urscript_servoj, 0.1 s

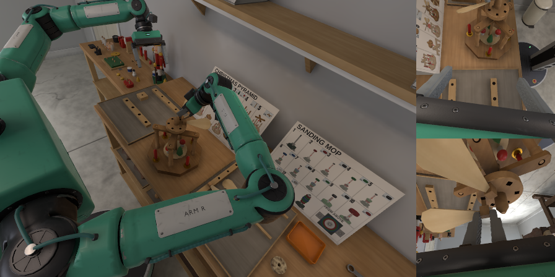R joints 96 27 -88 94 -56 71 -53, 547 29 253, -26 53 -80, -90 -43 1, 15. L joints 105 60 -90 91 133 -87 -64, 579 285 328, -11 -61 -79, -99 17 1, 110. Torso joints 617. Base. Camera 181 -432 773, 52 42 -74, 74 -65 14
servoj([1.6745, 0.4726, -1.5435, 1.6339, -0.9758, 1.2326, -0.9200]) # right
rq_move(220) # right
servoj([1.8266, 1.0425, -1.5705, 1.5908, 2.3139, -1.5168, -1.1231]) # left
rq_move(1) # left
set_torso([0.617])
set_base([0.000, 0.000, 0.0000])

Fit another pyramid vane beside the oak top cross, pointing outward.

servoj([1.6569, 0.4730, -1.5427, 1.6284, -0.9715, 1.2277, -0.9298]) # right
rq_move(255) # right
rq_move(0) # left
set_base([0.000, 0.000, -0.0002])
